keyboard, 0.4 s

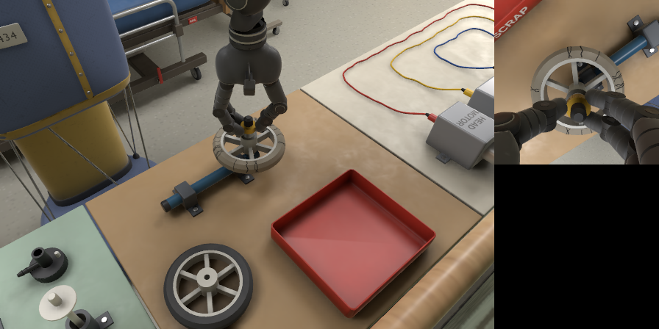R -7 500 548, -1 100 0, -100 -1 4, 18, tips 0 -22 176, 15 19 178, -15 19 177. Camera 1384, -2 75 66, 100 2 0

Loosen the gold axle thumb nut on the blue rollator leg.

> r1 w1 q45 x15
